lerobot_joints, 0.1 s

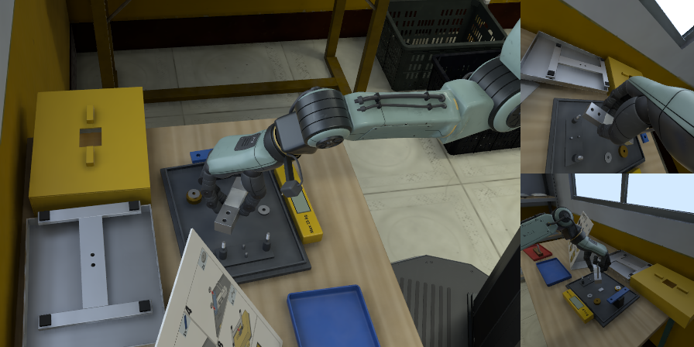R joints -34 8 95 -24 -76 41, 565 244 108, 0 0 -100, 99 -13 0, 23, tips 19 34 148, 31 76 150, 9 77 150, -13 52 67. Torso joints 779. Base. Camera 444 925 951, 8 -67 -74, -98 -20 8
{"j1.pos": -33.7, "j2.pos": 8.0, "j3.pos": 95.4, "j4.pos": -24.1, "j5.pos": -75.5, "j6.pos": 41.5, "grip.pos": 20, "thumb_x.pos": 19.0, "thumb_y.pos": 34.1, "thumb_z.pos": 148.4, "index_x.pos": 30.8, "index_y.pos": 76.3, "index_z.pos": 150.1, "middle_x.pos": 8.8, "middle_y.pos": 77.0, "middle_z.pos": 149.6, "ring_x.pos": -13.4, "ring_y.pos": 52.2, "ring_z.pos": 66.9, "t1.pos": 778.9, "forward.pos": 0.0, "left.pos": 0.0, "turn_left.pos": 0.0}

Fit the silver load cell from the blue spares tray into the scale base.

{"j1.pos": -31.9, "j2.pos": 6.4, "j3.pos": 97.7, "j4.pos": -19.0, "j5.pos": -72.4, "j6.pos": 31.5, "grip.pos": 8, "thumb_x.pos": 23.2, "thumb_y.pos": 69.7, "thumb_z.pos": 134.1, "index_x.pos": 27.8, "index_y.pos": 56.3, "index_z.pos": 143.3, "middle_x.pos": 7.4, "middle_y.pos": 59.4, "middle_z.pos": 141.8, "ring_x.pos": -13.3, "ring_y.pos": 52.2, "ring_z.pos": 66.8, "t1.pos": 779.0, "forward.pos": 0.0, "left.pos": 0.0, "turn_left.pos": 0.0}
